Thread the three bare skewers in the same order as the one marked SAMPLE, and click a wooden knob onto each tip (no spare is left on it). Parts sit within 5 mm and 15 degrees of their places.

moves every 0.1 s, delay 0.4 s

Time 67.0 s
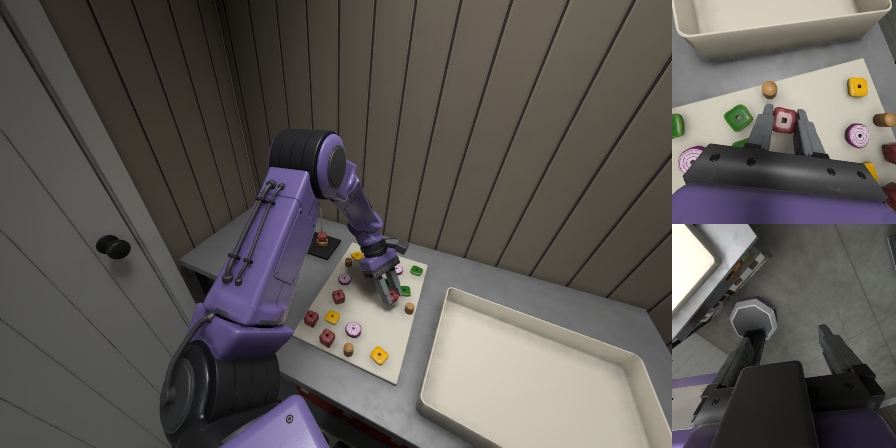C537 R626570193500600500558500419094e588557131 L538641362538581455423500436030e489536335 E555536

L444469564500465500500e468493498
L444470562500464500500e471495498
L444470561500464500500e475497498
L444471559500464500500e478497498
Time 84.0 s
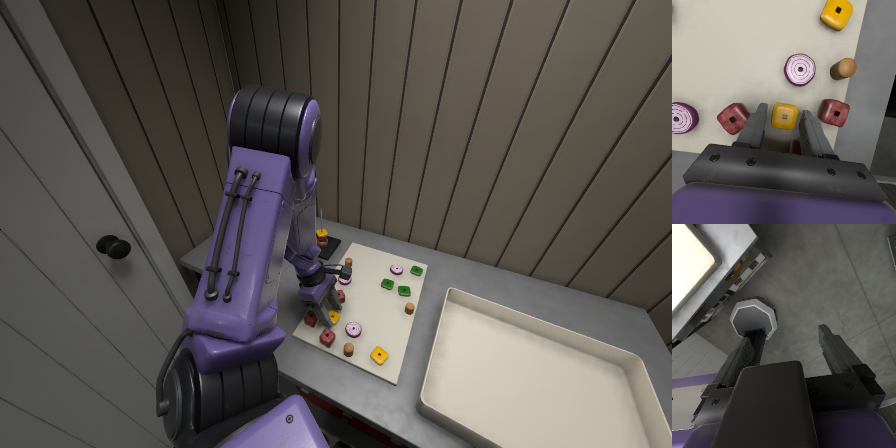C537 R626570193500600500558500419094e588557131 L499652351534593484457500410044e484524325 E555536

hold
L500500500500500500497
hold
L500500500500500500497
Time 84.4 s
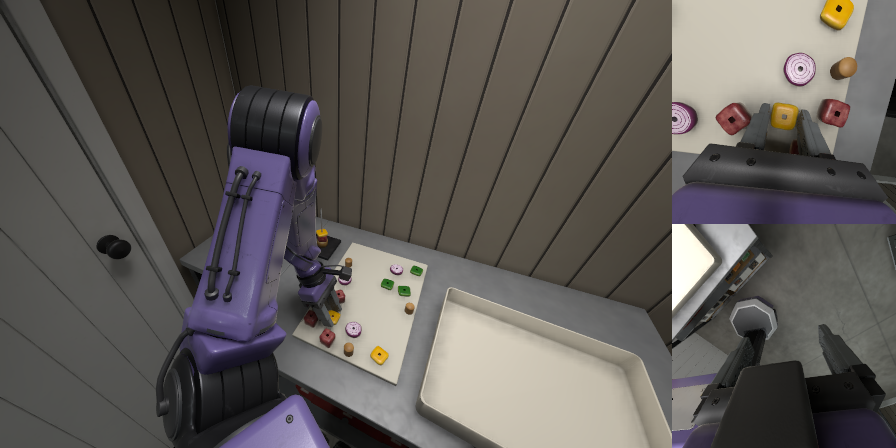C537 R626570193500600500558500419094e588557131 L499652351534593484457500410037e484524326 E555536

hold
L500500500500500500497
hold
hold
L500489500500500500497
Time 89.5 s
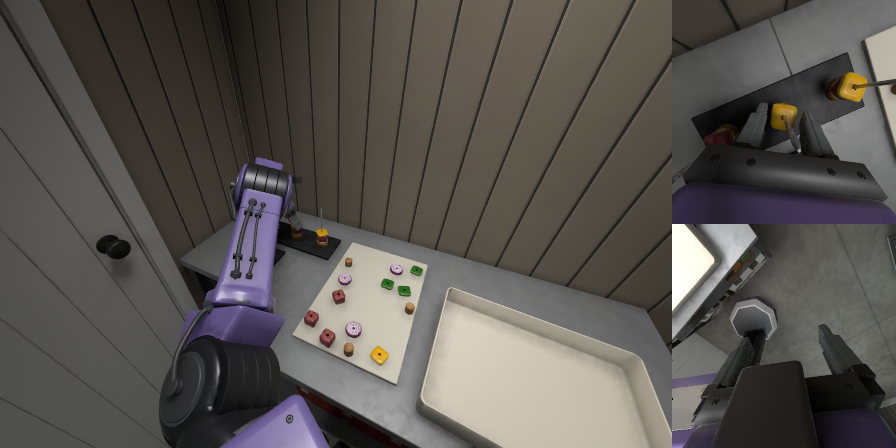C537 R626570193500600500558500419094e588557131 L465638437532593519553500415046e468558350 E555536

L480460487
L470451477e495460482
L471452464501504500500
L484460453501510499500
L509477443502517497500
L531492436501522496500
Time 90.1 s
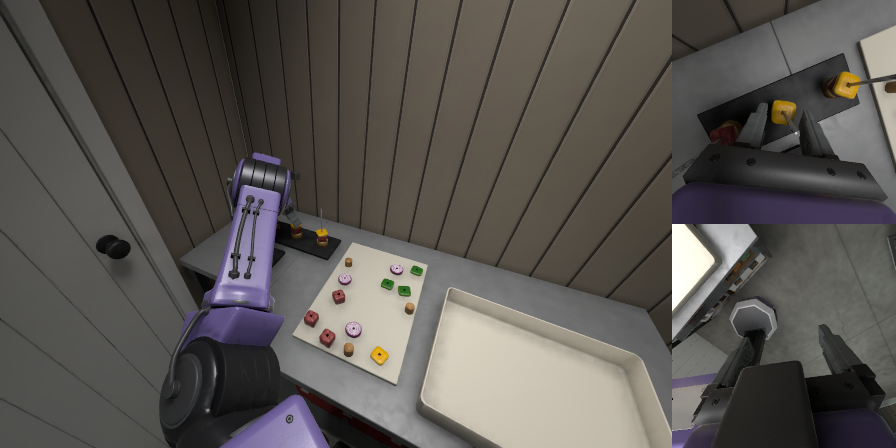C537 R626570193500600500558500419094e588557131 L462631435532593519553500415046e467550347 E555536

L548504431501525496500e519460466
L557509429501528496500e520466467
L561511427501529495500e519471469
L561512427500530494500e515475471
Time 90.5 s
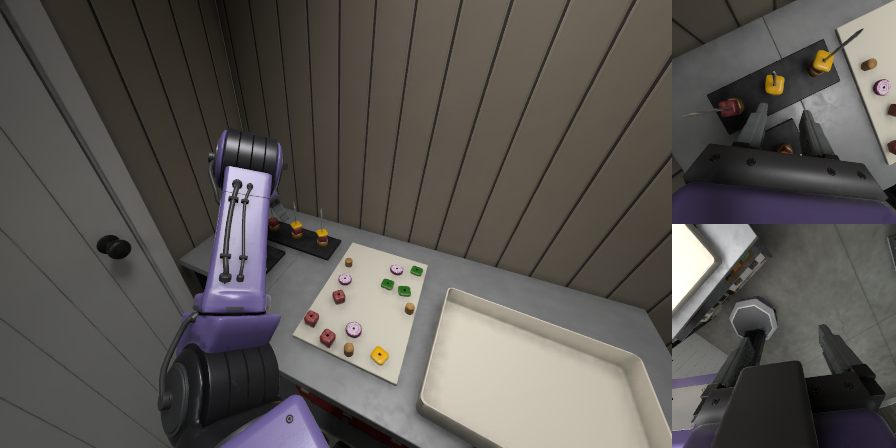C537 R626570193500600500558500419094e589557131 L458620421535592518544501410046e469535339 E555536

L560512425499531494500e513479473
L559512425499532494500e511482475
L558512424499532494500e520486476
L556512423498532494500e524489478
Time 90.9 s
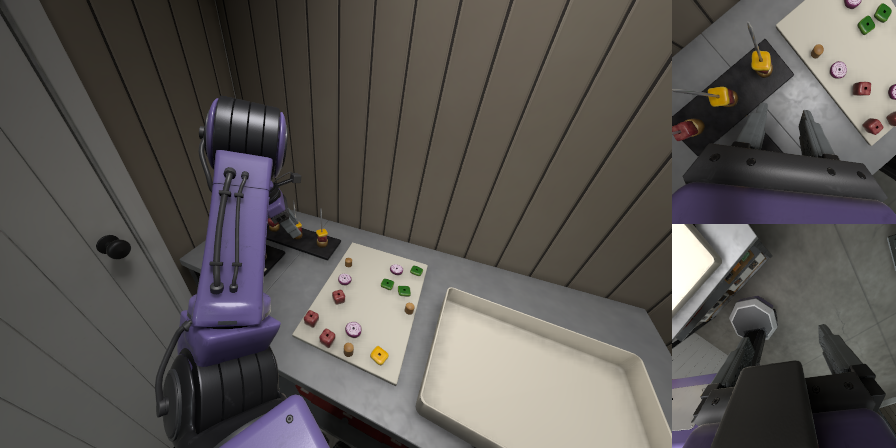C537 R626570193500600500558500419094e588557131 L474622401543590509518501402046e474525329 E555536

L555512422498532495500e525491479
L553513421497531495500e520492480
L552513421497531495500e517493480
L550513421497529495500e515494482
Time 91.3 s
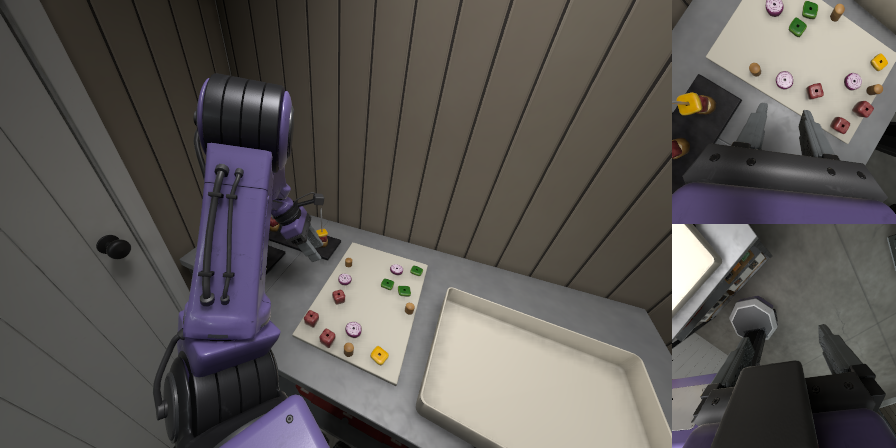C537 R626570193500600500558500419094e589557131 L492626379549587494486501401046e480520321 E555536

L549512421497528495500e515495483
L547512423497526496500e515497485
L542511432497520497500e514498487
L534512445497514498500e512500491
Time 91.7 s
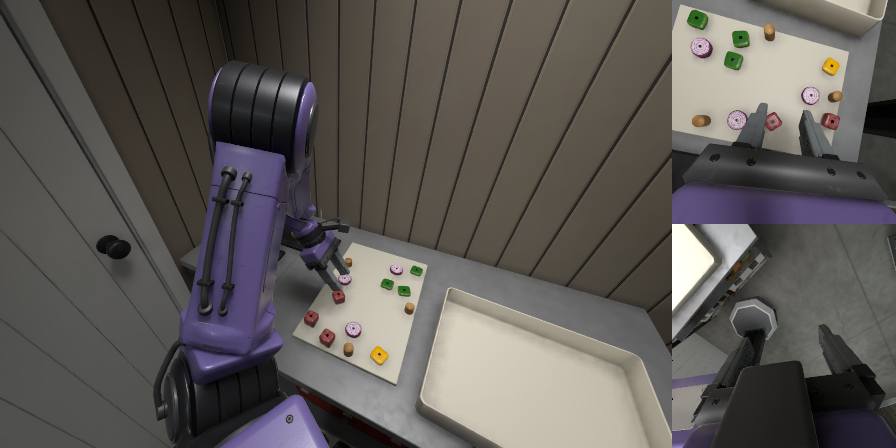C537 R626570193500600500558500419094e588557131 L510630353548584475452500412046e486518315 E555536

L525515460e511503499
L516520473499504499500e510507508
L510524485e510511515
L505526492
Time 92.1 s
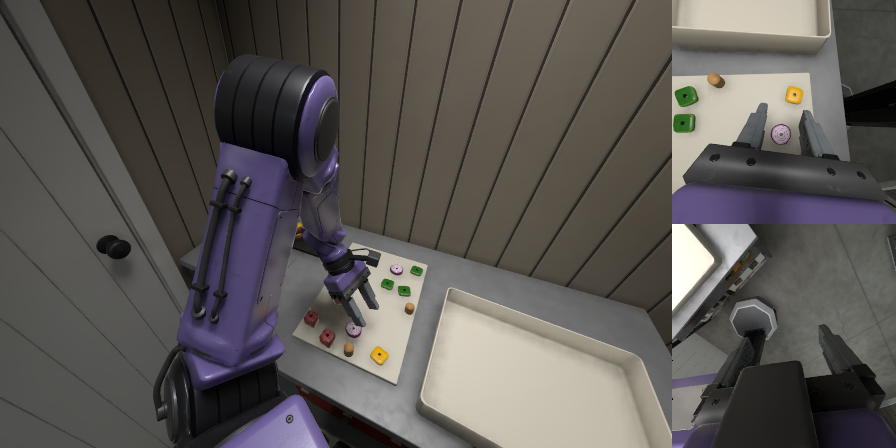C537 R626570193500600500558500419094e588557131 L522633334544582463435500424046e490517310 E555536

L502520497
hold
hold
hold
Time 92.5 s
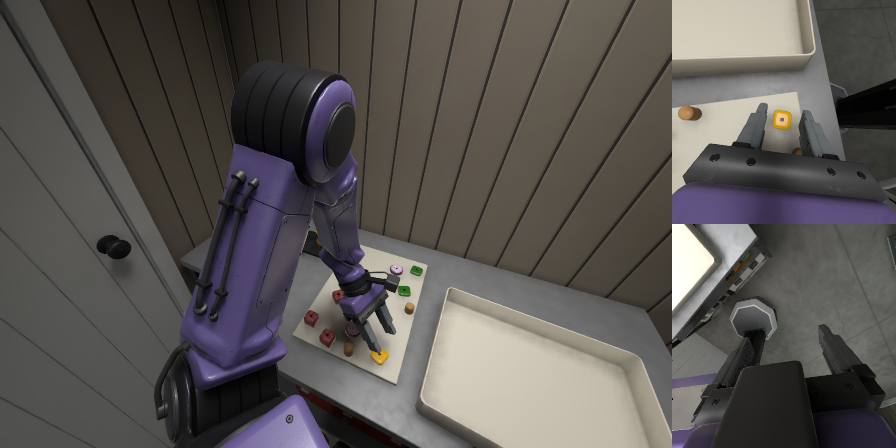C537 R626570193500600500558500419094e588557131 L528639325542581460431500427046e493519313 E555536

hold
hold
L500507500500499500500
L499515500
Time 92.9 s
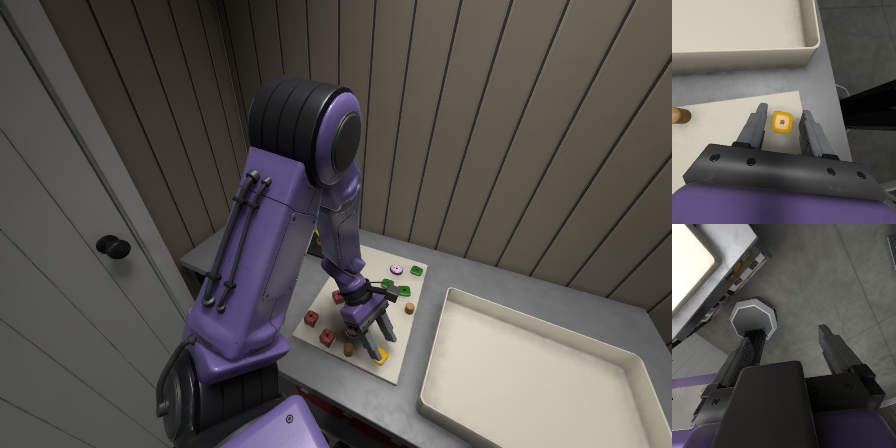C537 R626570193500600500558500419094e588557131 L528643325543581460431500428046e494521315 E555536

L499522500
L499523500500499500497
L500519500
L500513500500499500497
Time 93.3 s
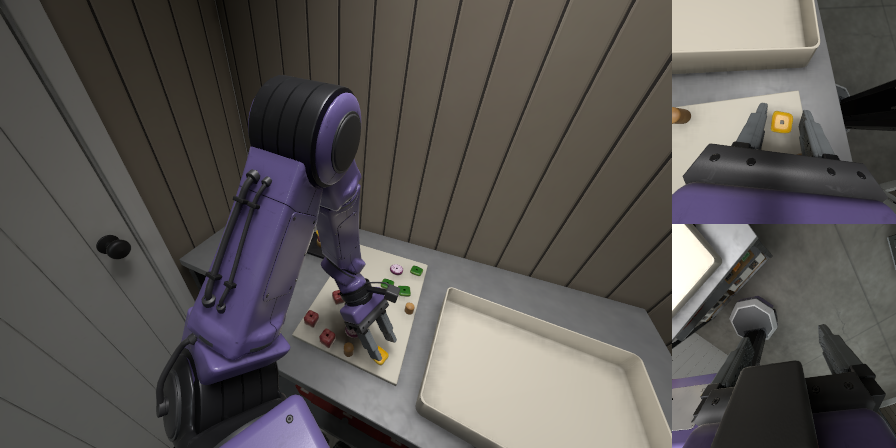C537 R626570193500600500558500419094e588557131 L528643325543581460431500427046e494522317 E555536

L500508500
L500504500500500500497
hold
L500500500500500500497
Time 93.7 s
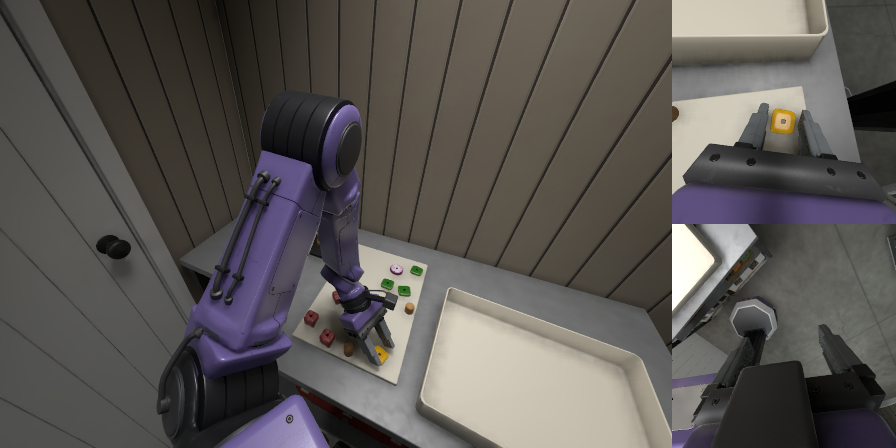C537 R626570193500600500558500419094e588557131 L528650325543581460432500427040e495526322 E555536

hold
L500500500500500500497
hold
L500500500500500500497
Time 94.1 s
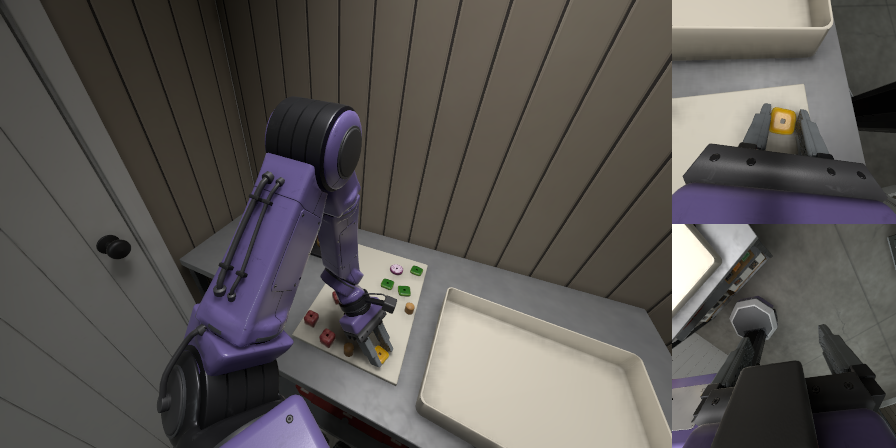C537 R626570193500600500558500419094e588557131 L528651325543581460432500427035e495527323 E555536

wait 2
L500488500500500500497
L499475502500499500500e496483479
L493461510500496500500e489475469
L485454521500491500500e482473466
L473456539500484500500e475478475
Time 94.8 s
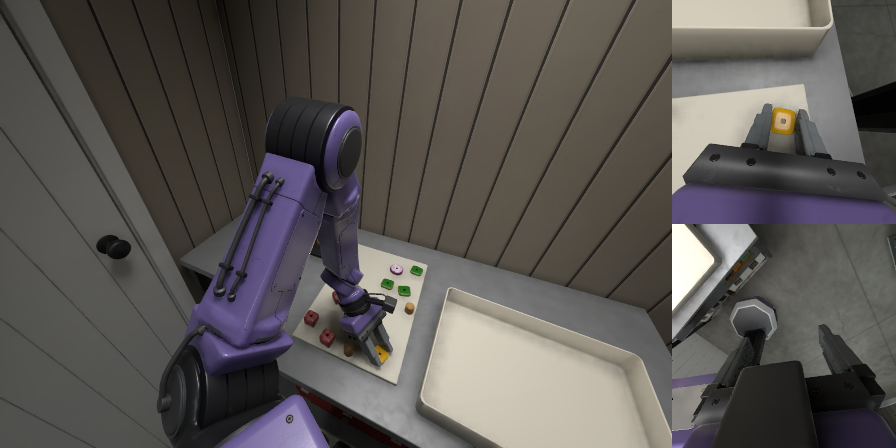C537 R626570193500600500558500419094e588557131 L528651325543581460432500426034e495526323 E555536

L463461555500478500500e472484487
L455467567499473500500e478491496
L451470573499470500500e487497501
L449472575500467500500e499502503
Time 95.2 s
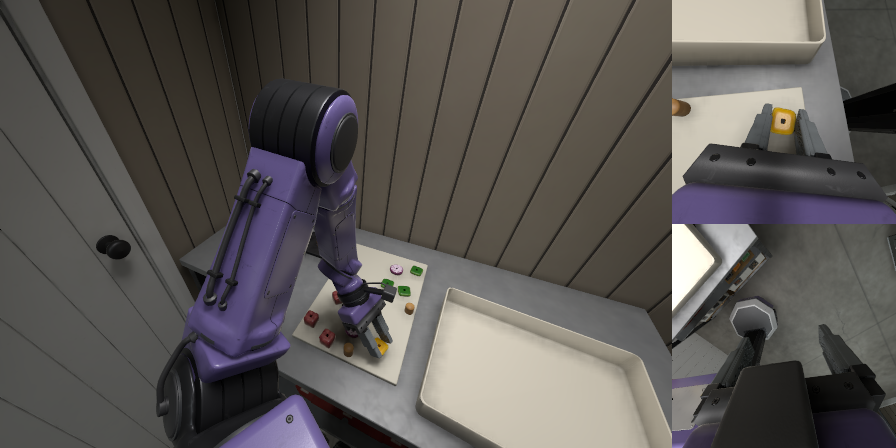C537 R626570193500600500558500419094e588557131 L525640328545581463436500423034e490519314 E555536

L449472575500466500500e500503506
L449471576501465500500e495504509
L449471576500465500500e495505513
L448472576500464500500e496507515
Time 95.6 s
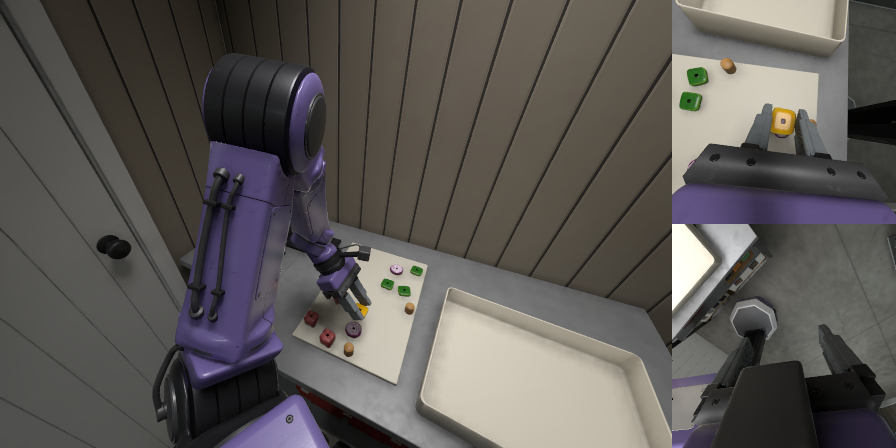C537 R626570193500600500558500419094e589557131 L511629350555581478463500407034e485517312 E555536

L448473575500464501500e495508516
L449472575501464501500e492508516
L449472574501464501500e489508517
L448473575501464500500e488510520
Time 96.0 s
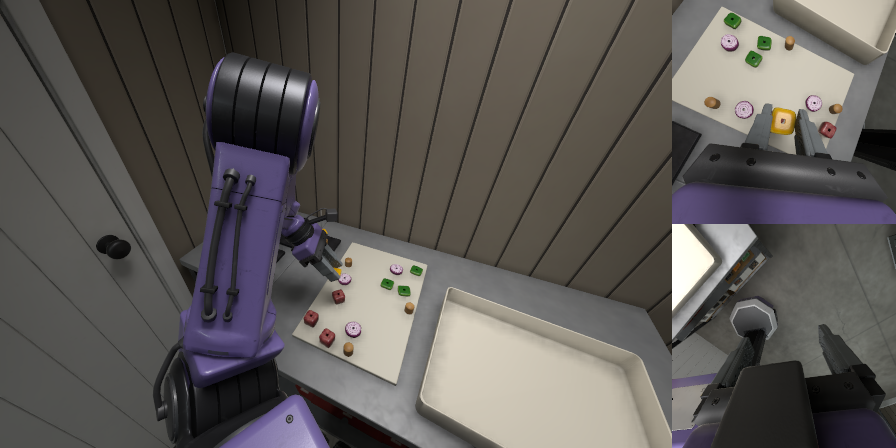C537 R626570193500600500558500419094e588557131 L497621370559581496494500400034e484518316 E555536

L447474576501464500500e487513523
L446477577500464500500e487517526
L446481578500465500500e487522529
L445485578501465500500e486528533
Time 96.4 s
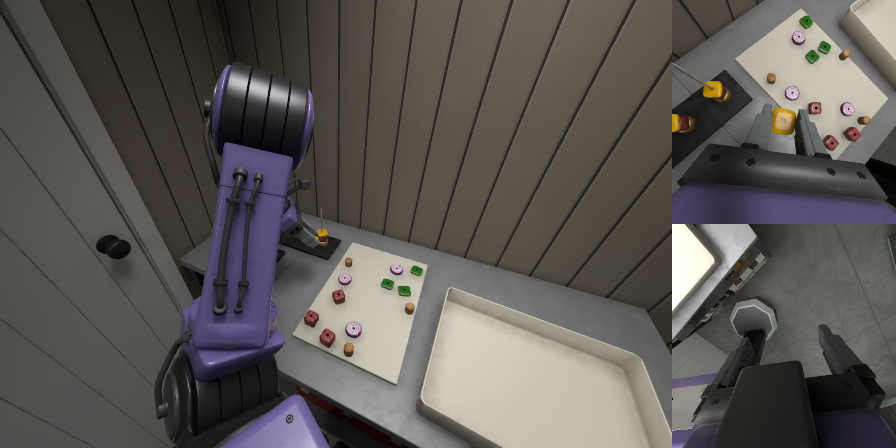C537 R626570193500600500558500419094e588557131 L480612395555581520535500406034e481520321 E555536

L445490578501466500500e485533536
L446495577501468501500e479538537
L448499574501471501500e475542537
L455503564501476501500e475543533
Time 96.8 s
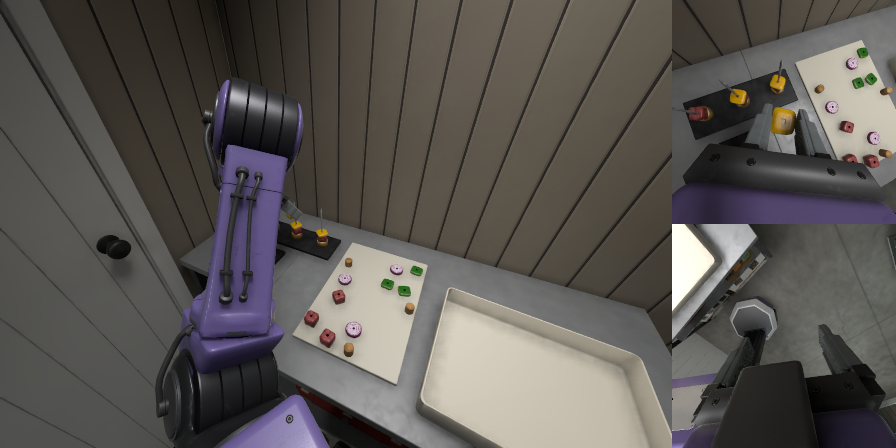C537 R626570193500600500558500419094e589557131 L466606414546581536562499422034e477526329 E555536

L463507551501482500500e477540527
L474511535e481534521
L483514523
L490512513
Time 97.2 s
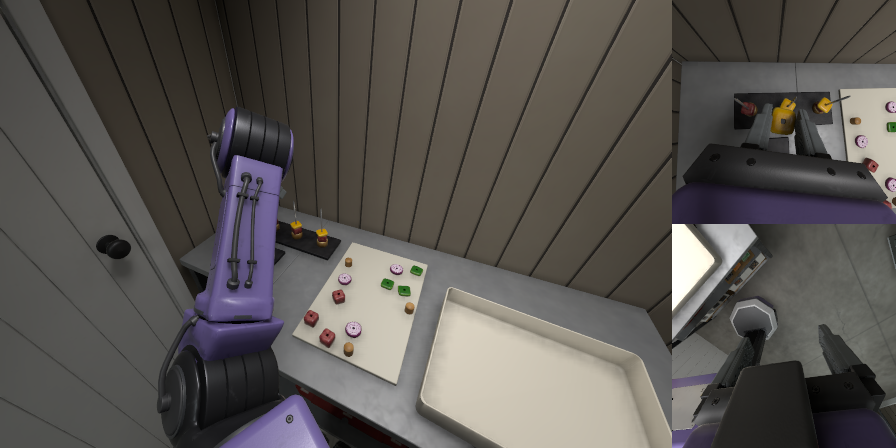C537 R626570193500600500558500419094e588557131 L448604439531582549585499448034e470538340 E555536

L495508507
hold
hold
hold
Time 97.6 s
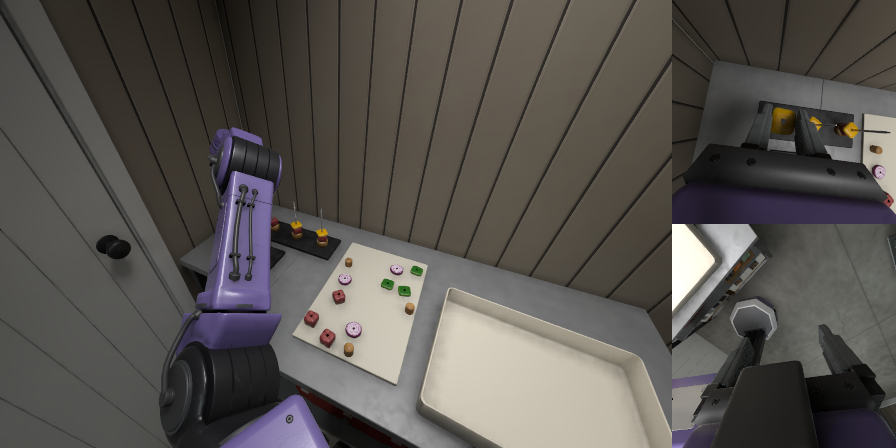C537 R626570193500600500558500419094e589557131 L442607448526581552590499456034e464548346 E555536

L500503500501500500500
L500506500
L500511500
L500517500
L500530500
